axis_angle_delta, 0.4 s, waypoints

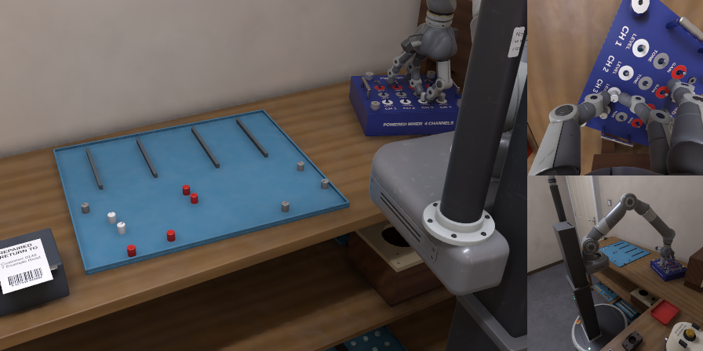R 613 -238 898, 4 1 -100, 98 17 4, 12, tips 0 -20 175, 30 95 176, 0 15 177, -30 95 176. Base. Camera -567 600 1549, 79 -28 -55, -33 -94 0

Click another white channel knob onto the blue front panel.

position: -0.1 0.0 0.7; gripper: 1.6; thumb: 0.0 -0.1 0.0; index: 0.0 0.2 -0.1; middle: 0.0 0.2 0.0; ring: 0.0 0.2 -0.1
base: 0.0 0.0 0.0
